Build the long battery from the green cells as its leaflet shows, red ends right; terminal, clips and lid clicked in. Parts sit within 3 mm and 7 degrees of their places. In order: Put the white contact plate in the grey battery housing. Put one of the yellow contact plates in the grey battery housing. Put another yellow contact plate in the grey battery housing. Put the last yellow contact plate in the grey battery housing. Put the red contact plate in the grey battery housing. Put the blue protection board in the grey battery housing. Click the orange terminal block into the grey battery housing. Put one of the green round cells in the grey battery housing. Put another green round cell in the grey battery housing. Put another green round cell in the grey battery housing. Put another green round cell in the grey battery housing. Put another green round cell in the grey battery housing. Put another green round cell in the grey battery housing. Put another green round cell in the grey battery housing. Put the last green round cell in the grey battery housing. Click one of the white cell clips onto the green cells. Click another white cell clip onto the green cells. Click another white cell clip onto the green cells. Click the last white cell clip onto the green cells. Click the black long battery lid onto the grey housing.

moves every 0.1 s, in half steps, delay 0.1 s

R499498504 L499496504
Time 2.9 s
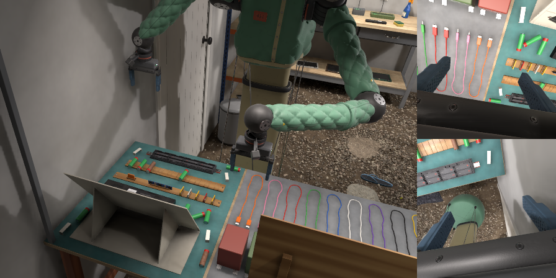C534 R439670593500600500406500534110e524523575 L541687474500600500406500534110e654646531

R500500500498500501500
R502506492493500502500
R508514479484500504500
R511522468477500508500
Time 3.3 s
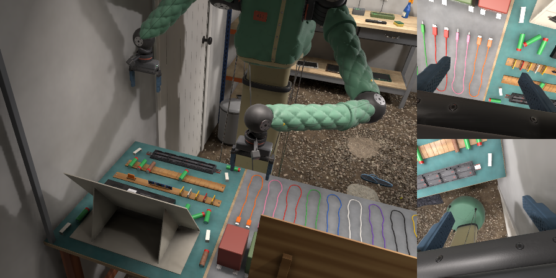C534 R440671592499600497406500534110e524523576 L541687474500600500406500534110e654646531

R512524464475500510500
R513522466475500508500
R509516473480500507500e495520488
R507512483486500505500
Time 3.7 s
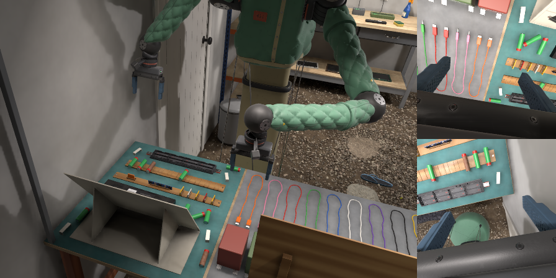C534 R442676584493598480406500534110e522523575 L541687474500600500406500534110e654646531

R502506492493500502500
hold
R499498504498500499500
hold
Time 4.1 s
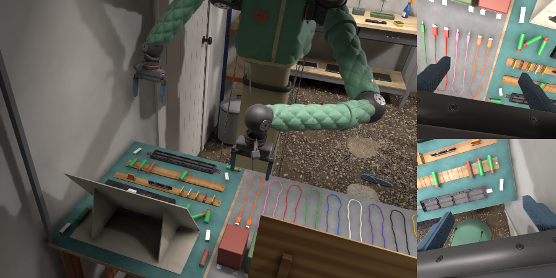C534 R443677582491597476406500534110e523525574 L541687474500600500406500534110e654646531

hold
R503506513502500499500
R507514527504502499500
R518528550507502498500
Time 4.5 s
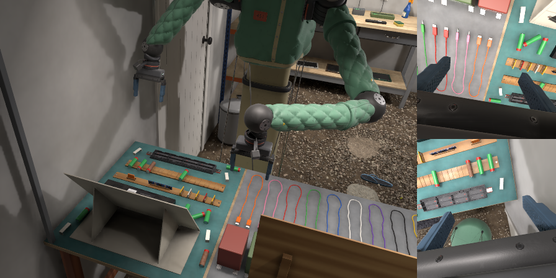C534 R443678583491597477406500534110e523525574 L541687474500600500406500534110e654646531

R526542573511504497500e484540481
R531550589514506493500
R533554595516506494500
R533554594514506493500
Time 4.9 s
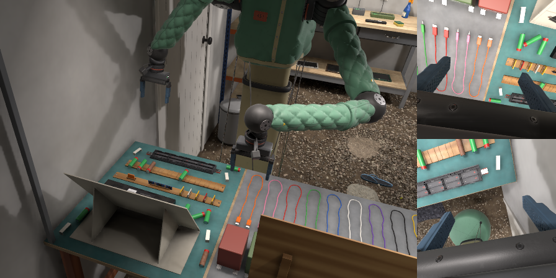C534 R450688600494599486407499538110e520535570 L541687474500600500406500534110e654646531

R535556594516506494500e482566475
R533554594516506494500e477566477
R535554594516506494500
R535554596514506493500
